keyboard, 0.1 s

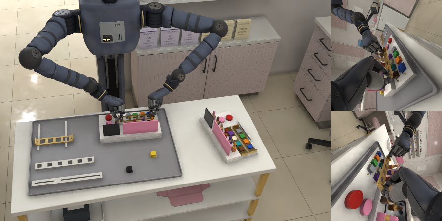R -159 1398 1324, 22 84 -50, 97 -16 17, 0, tips 15 35 124, 17 50 125, 6 45 63, -10 43 56, -22 42 51. L 10 1398 1374, -4 84 -55, 97 16 17, 0, tips 15 -42 124, 16 -56 125, 6 -45 63, -10 -43 56, -22 -42 51. Base. Camera 1468, 3 71 70, 100 -5 0

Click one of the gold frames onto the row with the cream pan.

R> d2 f4 w1 L> d3 f4
